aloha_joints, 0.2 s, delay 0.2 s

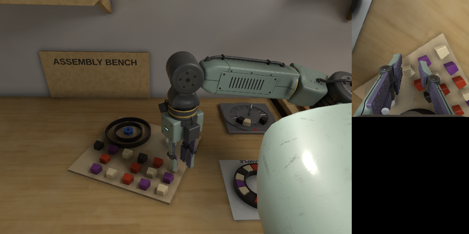R joints 29 104 -70 122 113 -99 -115, 530 215 71, 0 -1 -100, -54 84 -1, 29. Torso joints 611. Base. Camera 44 261 543, 82 -5 -57, -4 -100 3
[0.504, 1.819, -1.223, 2.134, 1.973, -1.727, -2.004, 0.24, 0.611, 0.000, 0.000, 0.000]

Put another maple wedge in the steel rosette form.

[0.350, 1.788, -1.214, 2.167, 1.960, -1.733, -2.359, 0.24, 0.611, 0.000, 0.000, 0.000]
